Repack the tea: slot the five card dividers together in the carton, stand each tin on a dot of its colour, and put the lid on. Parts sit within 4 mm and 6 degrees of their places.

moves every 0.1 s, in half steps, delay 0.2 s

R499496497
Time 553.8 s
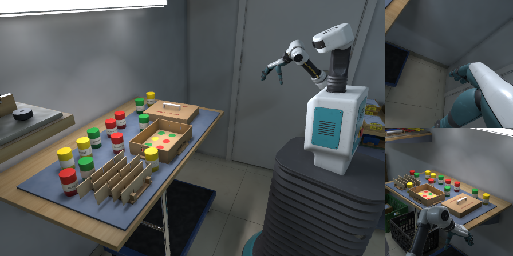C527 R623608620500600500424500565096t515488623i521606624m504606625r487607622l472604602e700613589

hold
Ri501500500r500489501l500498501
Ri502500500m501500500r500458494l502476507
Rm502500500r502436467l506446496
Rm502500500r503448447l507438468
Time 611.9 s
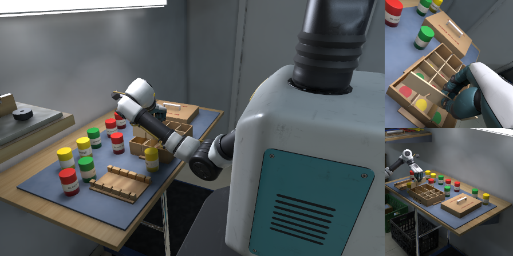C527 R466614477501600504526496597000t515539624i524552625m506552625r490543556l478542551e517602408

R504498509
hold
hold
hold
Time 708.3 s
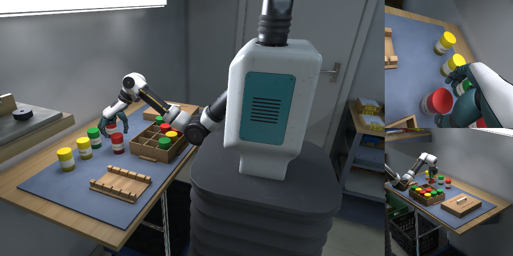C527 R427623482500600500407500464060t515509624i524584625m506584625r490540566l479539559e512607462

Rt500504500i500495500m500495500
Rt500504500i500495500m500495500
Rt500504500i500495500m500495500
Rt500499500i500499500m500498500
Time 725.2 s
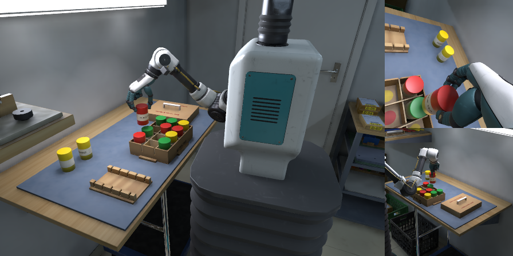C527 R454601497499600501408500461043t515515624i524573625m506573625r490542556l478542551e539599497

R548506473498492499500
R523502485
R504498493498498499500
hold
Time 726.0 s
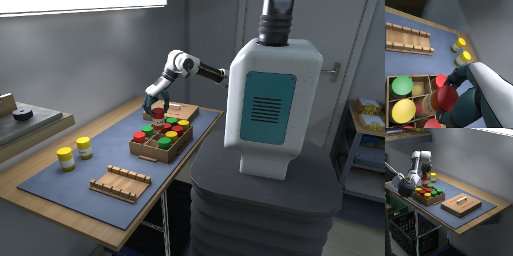C527 R470602490500600500412500452043t515515624i524573625m506573625r490542556l478542551e565580513

hold
R496498495
hold
R495498497
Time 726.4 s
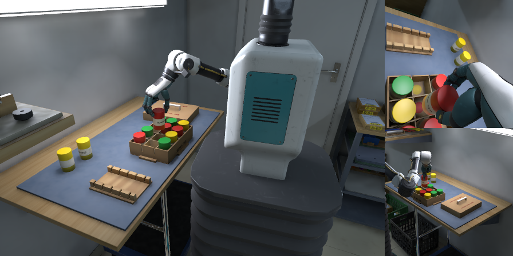C527 R470602490500600500412500452043t515515624i524573625m506573625r490542556l478542551e565580513

R496498498
hold
hold
R498516495
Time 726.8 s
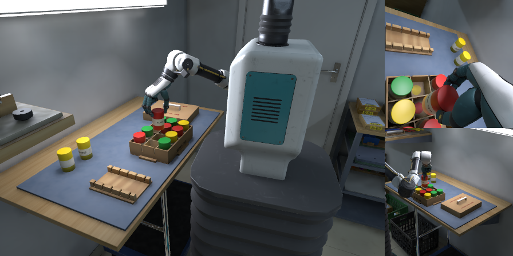C527 R470602490500600500412500452043t515515624i524573625m506573625r490542556l478542551e564582512

R498536495
R498546495
R497542496
R499540497
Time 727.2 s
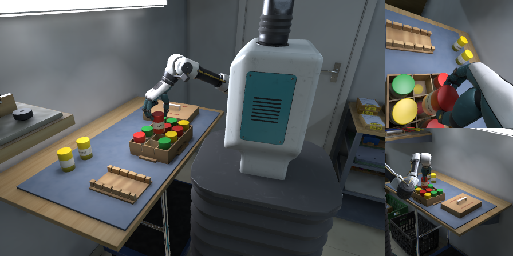C527 R470607490500600500412500452043t515515624i524573625m506573625r490542556l478542551e564585510

R499542497
R499548497
R497556496
R499550497
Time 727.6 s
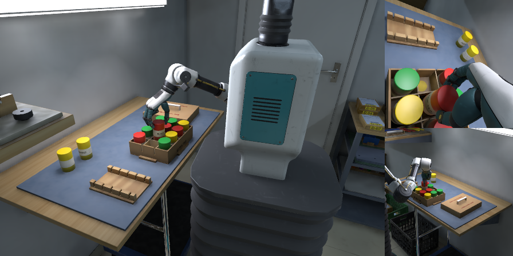C527 R470616490500600500412500452043t515515624i524573625m506573625r490542556l478542551e565593504

R500538496
R499518497
R499506497
hold
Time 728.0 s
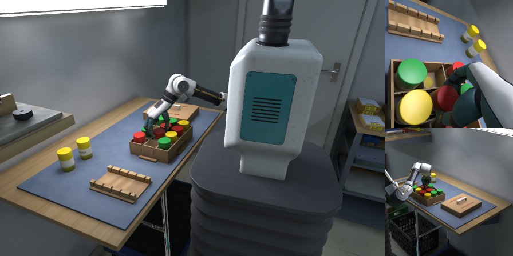C527 R470626489500600500412500452043t515515624i524573625m506573625r490542556l478542551e565600497

hold
Rt501509499i499495499m500495499
R499502497t501500500i500500501m500499500
Rt500498500i500502500m500502500
R499500497t500496500i500504500m500504500
R498496499t500491500i500512500m500513500r500499502l500499501
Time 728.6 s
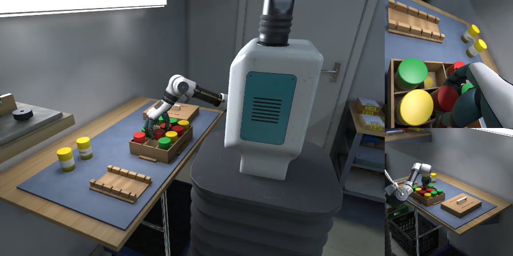C527 R469626489500600500412500452045t515513624i524574626m506574625r490542556l478542551e565601496

R498488499i500512500m500512500r500497503l501497503
R499468497t500497500i500508500m500508500r500498506l500499504
R494448495l500499503
R465444489500502500500r500500503l500501504
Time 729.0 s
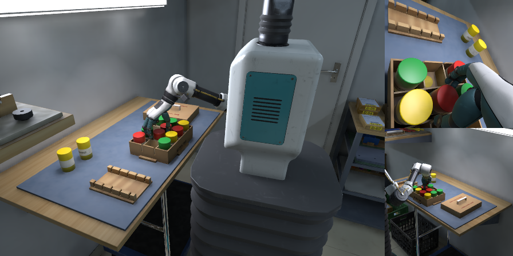C527 R470625490500600500412500452065t515506624i524585626m506585625r490540558l478540553e565601496

R432452483500504500500r500500502l501499504
R407470475500504500500r500500502l501499504
R396482470501504498500r500500502
R391492467501504498500r500500502
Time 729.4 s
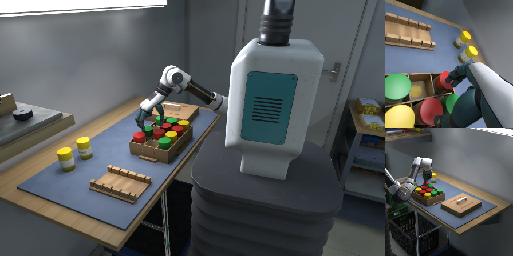C527 R461616488499600500411499454064t515507624i524586625m506586625r490540563l479540558e554604493

R390494469500506500500r500500502
R387496470502506501500
R389500471502506501500
R390508469502506501500
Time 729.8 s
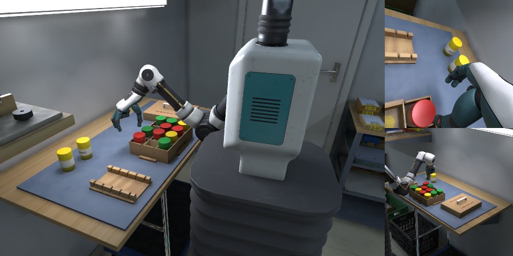C527 R439614482500600499410500457064t515507624i524586625m506586625r490540565l479539559e523610471

R387514470502506501500
R389516471504506502500
R388516472504506502500
R403516475503506504500
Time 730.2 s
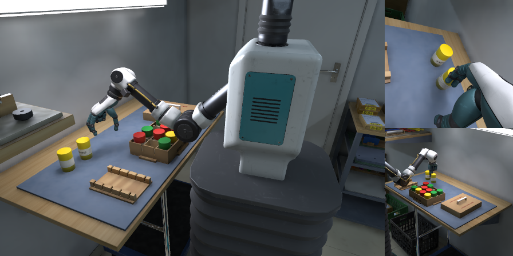C527 R416616476501600499408500460064t515507624i524586625m506586625r490540566l479539559e503601458

R421512480501506503500
R452508489
R479502496
hold
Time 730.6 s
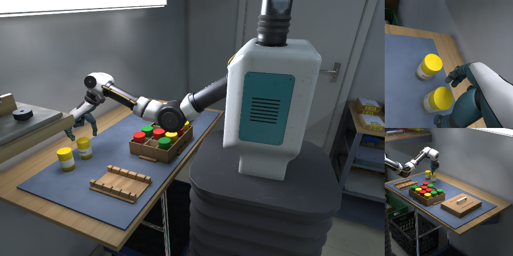C527 R397619471501600499407501463064t515507624i524586625m506586625r490540566l479539559e490589453

hold
hold
hold
hold
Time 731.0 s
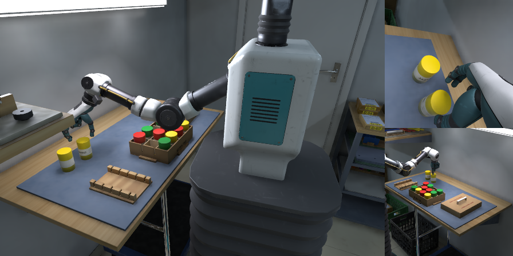C527 R396620471500600500407500464064t515507624i524586625m506586625r490540566l479539559e488587453

R504498500
hold
hold
hold
R501510498t500505500i500495500m500495500
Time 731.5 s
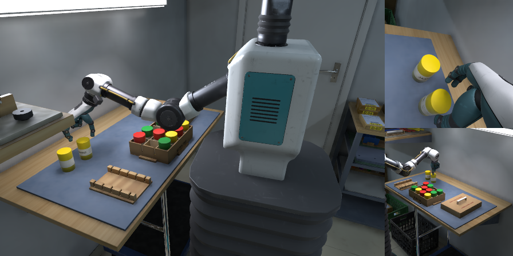C527 R396620472500600500407500464064t515507624i524586625m506586625r490540566l479539559e489587453

R501526498
R503532499t500505500i500495500m500495500
R501526498502500501500t500504500i500495500m500495500
R502514496t500504500i500495500m500495500
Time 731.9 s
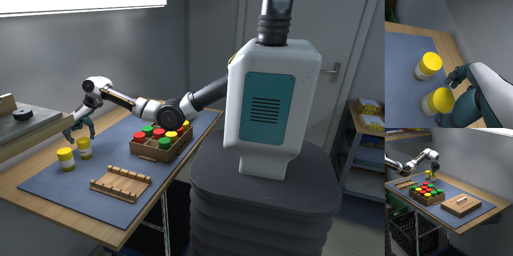C527 R396624472500600500407500464056t515511624i524582626m506582625r490540566l479539559e489588453

Rt500504500i500495500m500495500
Rt500504500i500495500m500495500
Rt500504500i500495500m500495500
Rt499500500i500499500m500499500
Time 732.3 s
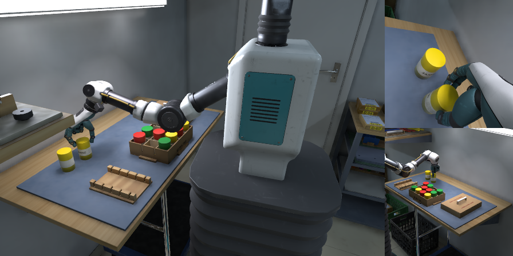C527 R396627472500600500407500464047t515515624i524577626m506576625r490540566l479539559e490589453

Rt500507499i499497499m500498499
Rt501514498i499495499m500495498r500500497l500500498
Rt502519497i499492499m500492498l501500497
Rr500500497
Rt501518497i499490498m500491498r500500497l501501497
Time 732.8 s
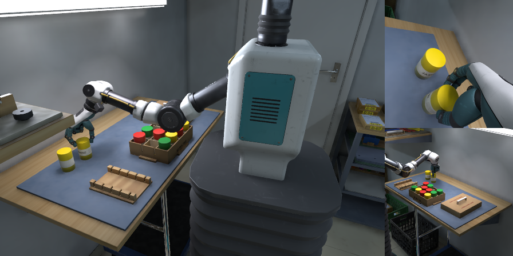C527 R396627472500600500407500464044t515516624i524575625m506575625r490540564l479539558e490589453

Rr500500497
R502496496r500500497l500500498
Rr500500497l500500498
hold
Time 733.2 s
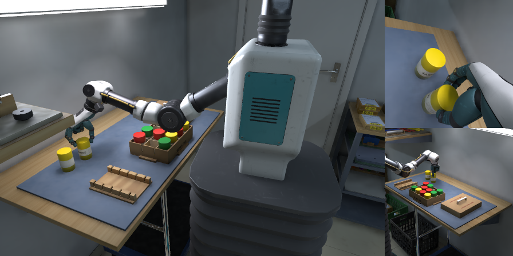C527 R396627472500600500407500464043t515517624i524575625m506574625r491540561l479540555e490589453

Rr499501498l500501498
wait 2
R508472497r500501499l500501499
R519448498
R540428500500498500500
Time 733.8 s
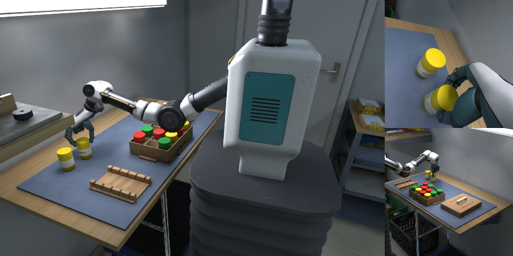C527 R396627472500600500407500464043t515517624i524574625m506574625r490540558l479541552e490589452

R564420501500496500500r500501499l500501499
R577418503500494500500
R583422504500494500500
R592436504499494497500r499502499
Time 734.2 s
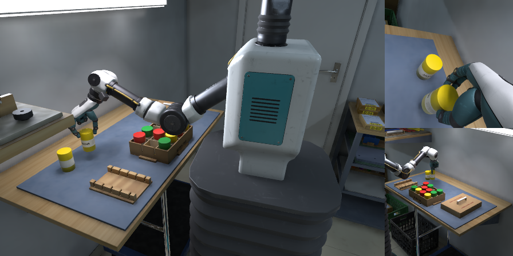C527 R403615472499600501407500462043t515517624i524574625m506574625r490541557l478542551e493592453

R601454504499494497500
R607472505499494497500
R612486505499494497500
R614494506499494497500
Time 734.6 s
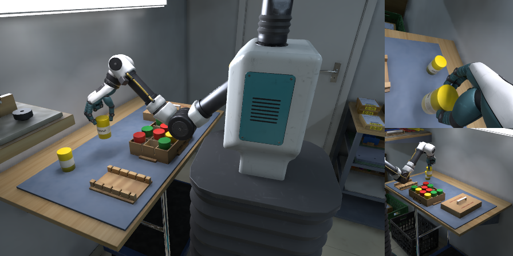C527 R421602473499600501409499459043t515517624i524574625m506574625r490543555l478542551e500599456

R614498506498494499500
R614498506498494499500
R611500507498494499500
R592502504499494497500
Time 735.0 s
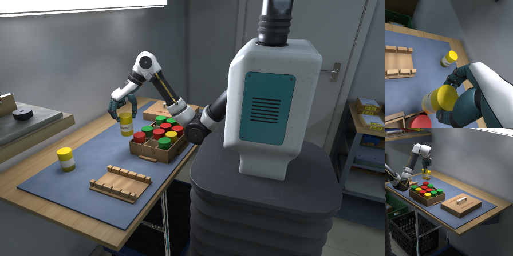C527 R443601475499600501410499456043t515517624i524574625m506574625r489543555l478542551e515608465

R568506499
R538504497
hold
R500498496500498500500
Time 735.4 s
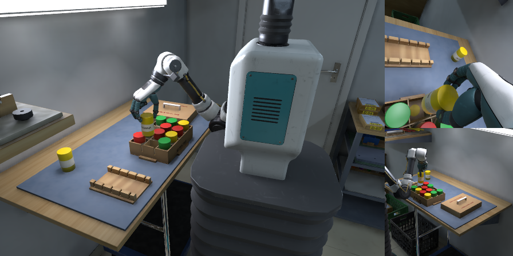C527 R462601476499600501412500452043t515517624i524574625m506574625r489543555l478542551e538609484

R497498496
R499498497500500500500
R499508497
R499526497
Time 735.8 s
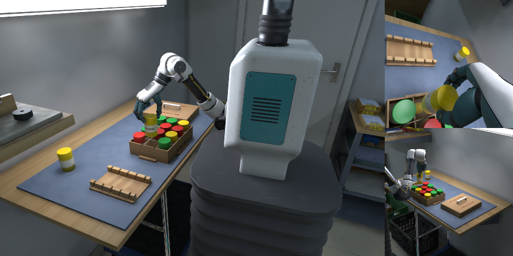C527 R464602476500600501413500452043t515517624i524574625m506574625r489543555l478542551e542608486

R499540497502500501500
R499544497
R499540497
R499538497
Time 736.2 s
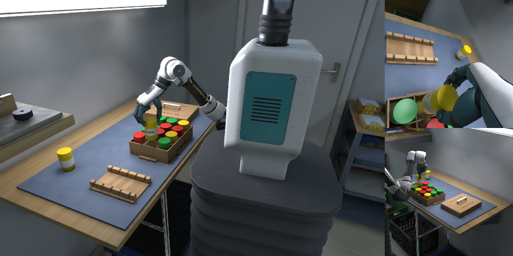C527 R464607476500600500412500452043t515517624i524574625m506574625r489543555l478542551e544610483

R499546497
R499554497
R499554497
R500546496
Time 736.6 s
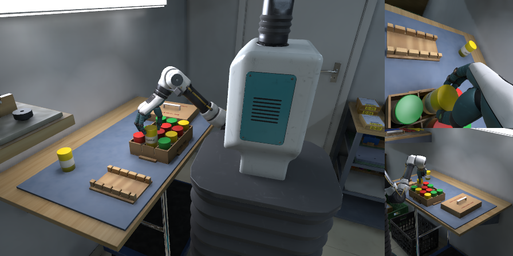C527 R464616476499600501412500452043t515517624i524574625m506574625r489543555l478542551e547613478

R499528497
R501512498
hold
hold
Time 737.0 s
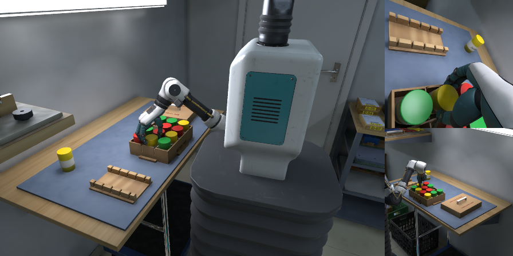C527 R464626476499600501412500452043t515517624i524574625m506574625r489543555l478542551e551616473

hold
R499500497t501509499i499495500m500495499
Rt499500500i500499500m500499500
Rt500498500i500502500m500502500
Rt500496500i500504500m500504500
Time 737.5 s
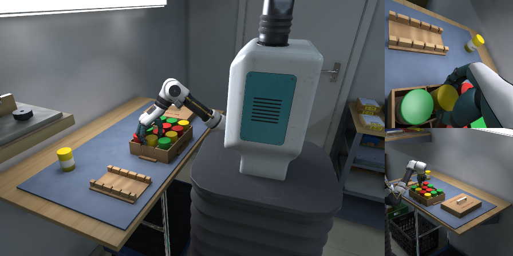C527 R464626476499600501412500452044t515516624i524575626m506574625r489543555l478542551e551616473

R499498497t500491500i500511500m500512500r500499502l500499501
R499490497t500491500i500510500m500511500r501496503l501498505
R499468497t500495500m500507500r500499505l500499503
R496448495r500499504l501498505
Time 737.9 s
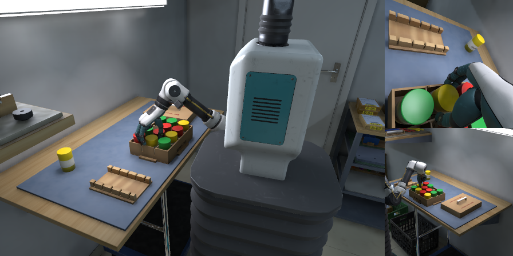C527 R464626476499600501412500452058t515509625i524582626m506582626r490542556l478542551e551616473

R476440490500502500500t500501500r500500507l500500503
R453446483500504500500r500499505
R423468474500506500500r500500504l500500502
R403492466500508500500
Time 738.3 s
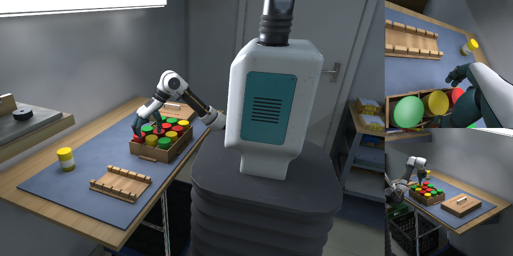C527 R461617475499600501412500453065t515507624i524586625m506586625r490540563l478540557e546615474

R392504461501508498500
R392506461501508498500l501500501
R393506464502510501500
R395506464502510501500
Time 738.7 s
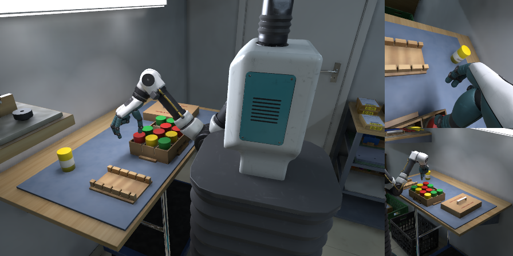C527 R442615469500600500409500457064t515507624i524587625m506586625r490540566l478540558e521614455

R395506464502510501500l500499501
R395506464501510503500
R395508464501510503500
R395508464501510503500
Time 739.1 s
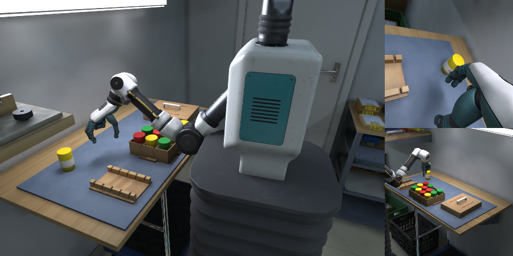C527 R420617462501600500407501463064t515507624i524587625m506586625r490540566l479539559e505605443

R393506464501510503500
R398506466501510503500
R412506471501508503500
R432504479501508503500
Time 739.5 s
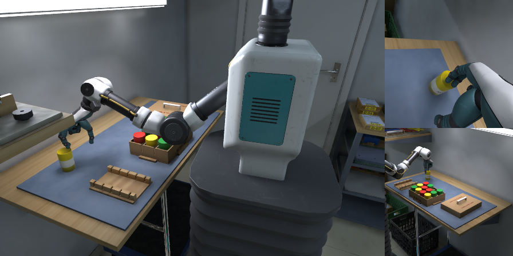C527 R398619455500600500405500469064t515507624i524587625m506586625r490540566l478539560e493594439

R462502487
hold
hold
hold
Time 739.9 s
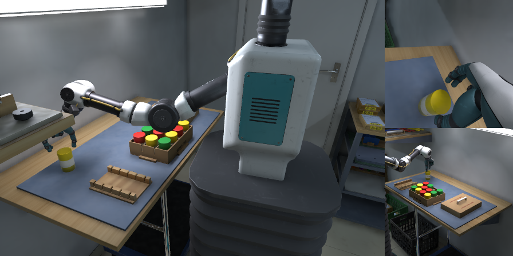C527 R386620451500600500404500473064t515507624i524587625m506586625r490540566l478539560e484582439

R503498499500500500500
R501506498t500505500i500495500m500495500
R501520498
R501530498i500495500m500495500
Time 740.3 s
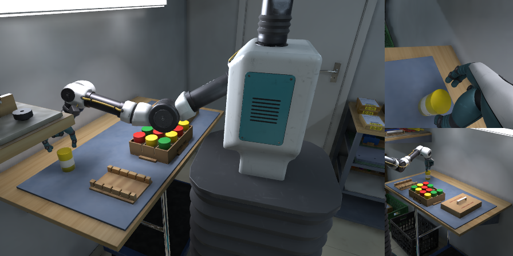C527 R386620452500600500404500473064t515507624i524586625m506586625r490540566l478539560e484582439

R503530499t500504500i500495500m500495500
R503522499t500504500i500495500m500495500
Rt500504500i500495500m500495500
Rt500504500i500495500m500495500
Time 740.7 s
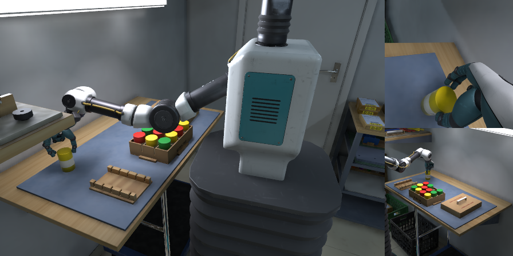C527 R386626452500600500404500473052t515513624i524580625m506579626r490540566l478539560e485583439

Rt500504500i500495500m500495500
Rt500501500i500499500m500499500
Rt501508499i499497499m500497499r500500499l501500499
Rt501515498i499495499m500495498r500500497l501500497
Rt501519497i499492499m500492498
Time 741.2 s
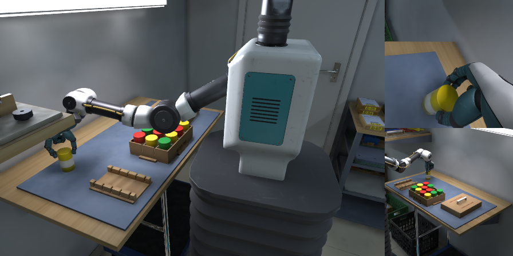C527 R386627452500600500404500473046t515514625i524575626m506575626r490540566l478539560e485583440

Rt501517497m500492498r500500497l501500497
R504492497t501518497i499489499m500490498r500500497l501501497
R506474501i499489498m500490497
R514454507r500500497l500500498
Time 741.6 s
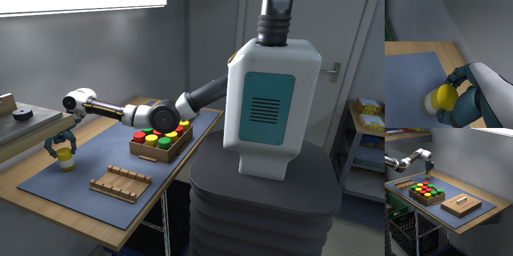C527 R386627452500600500404500473043t515517624i524576626m506575625r490540563l479539556e485583440

R537442528i499490498r500501497l500500498
R566444547500502500500
R580448559
R584450560r500501498l500501498
